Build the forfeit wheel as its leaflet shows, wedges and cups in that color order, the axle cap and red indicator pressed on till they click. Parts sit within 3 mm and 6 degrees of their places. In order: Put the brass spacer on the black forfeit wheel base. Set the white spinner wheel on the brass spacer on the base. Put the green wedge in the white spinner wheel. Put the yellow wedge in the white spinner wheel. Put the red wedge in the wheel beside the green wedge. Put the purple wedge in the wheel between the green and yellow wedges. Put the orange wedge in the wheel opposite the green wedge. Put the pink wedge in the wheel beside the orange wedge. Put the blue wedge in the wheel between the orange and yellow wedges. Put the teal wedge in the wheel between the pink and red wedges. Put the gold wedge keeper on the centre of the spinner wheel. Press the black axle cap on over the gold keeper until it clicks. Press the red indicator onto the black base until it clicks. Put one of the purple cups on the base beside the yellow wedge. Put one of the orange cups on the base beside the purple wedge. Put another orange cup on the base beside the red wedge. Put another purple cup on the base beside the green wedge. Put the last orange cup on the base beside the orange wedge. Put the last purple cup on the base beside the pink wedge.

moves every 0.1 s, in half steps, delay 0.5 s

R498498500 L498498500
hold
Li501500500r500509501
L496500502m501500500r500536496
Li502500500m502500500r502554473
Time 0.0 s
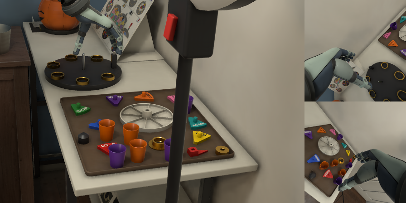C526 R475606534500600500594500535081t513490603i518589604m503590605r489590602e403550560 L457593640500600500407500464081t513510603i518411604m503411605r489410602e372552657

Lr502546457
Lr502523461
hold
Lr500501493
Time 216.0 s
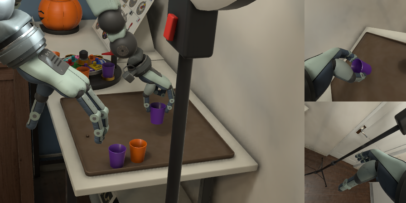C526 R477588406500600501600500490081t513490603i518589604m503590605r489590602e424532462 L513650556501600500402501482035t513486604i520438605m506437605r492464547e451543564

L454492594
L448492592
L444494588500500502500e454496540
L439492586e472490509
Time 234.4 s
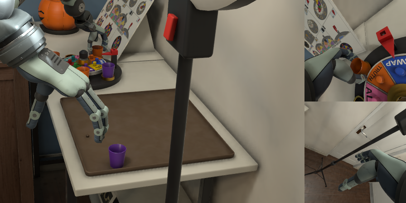C526 R477588406500600500600500490081t513490603i518589604m503590605r489590602e424532461 L462661682502600500437501422049t512492604i520431605m505430605r492466553e433564617

L511432464500502500500t500501500i500498500m500499500
L523444437t500502500i500497500m500498500
L531468413
L536486399
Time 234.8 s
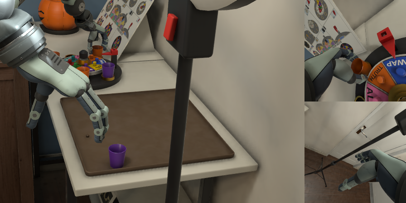C526 R477588406500600500600500490081t513490603i518589604m503590605r489590602e424532461 L462658682502600500437501422049t513492604i520430605m505430605r492466555e433562616

L536496399500502500500
L536498399
L536498399
L536498397500502500500
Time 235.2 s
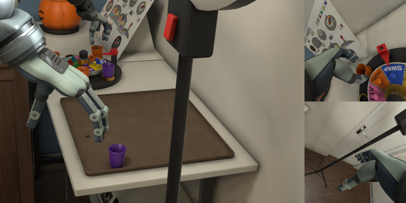C526 R477588406500600500600500490081t513490603i518589604m503590605r489590602e424532461 L466647673502600500437501423052t513493604i520429605m505429605r492466555e437551605

L536498397
L536498397498502500500
L534498397
L532498397500502500500e526496409
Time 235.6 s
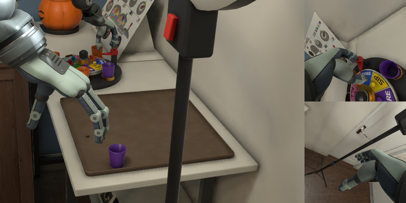C526 R477588406500600500600500490081t513490603i518589604m503590605r489590602e424532462 L474647651502600500436501423053t513493604i520428605m505428605r492466555e443545590

L530498397500502500500e520500403
L526498395500502500500e512502402
L522498395500502500500e502504402
L520498395500502500500e494506402
